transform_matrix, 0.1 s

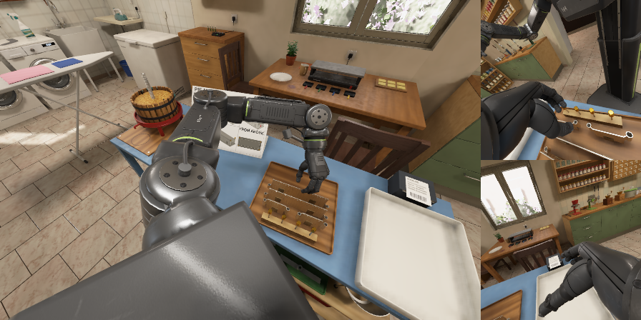R 558 -176 350, 6 82 -56, 100 -7 0, 81, tips 13 -10 103, 18 89 104, 3 90 105, -11 90 102, -24 88 86. L 396 226 206, -20 3 -98, 21 98 -2, 26, tips 13 -20 105, 20 -59 105, 5 -58 105, -9 -34 55, -18 -33 51. Base. Head 61 48. Camera 91 69 640, 32 58 -75, 88 -48 0
right matrix: 0.038 0.997 0.062 0.558 0.562 -0.073 0.824 -0.176 0.826 0.003 -0.564 0.350; gripper: 0.081; thumb: 0.013 -0.010 0.103; index: 0.018 0.089 0.104; middle: 0.003 0.090 0.105; ring: -0.011 0.090 0.102; little: -0.024 0.088 0.086
left matrix: -0.957 0.207 -0.201 0.396 0.206 0.978 0.026 0.226 0.202 -0.017 -0.979 0.206; gripper: 0.026; thumb: 0.013 -0.020 0.105; index: 0.020 -0.059 0.105; middle: 0.005 -0.058 0.105; ring: -0.009 -0.034 0.055; little: -0.018 -0.033 0.051
base: 0.000 0.000 0.000
head: 1.068 0.840

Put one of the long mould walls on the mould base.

right matrix: 0.038 0.997 0.061 0.558 0.562 -0.072 0.824 -0.176 0.826 0.003 -0.563 0.350
left matrix: -0.847 0.523 -0.094 0.407 0.521 0.852 0.049 0.227 0.106 -0.007 -0.994 0.177; gripper: 0.027; thumb: 0.013 -0.020 0.104; little: -0.018 -0.033 0.050
head: 1.067 0.840
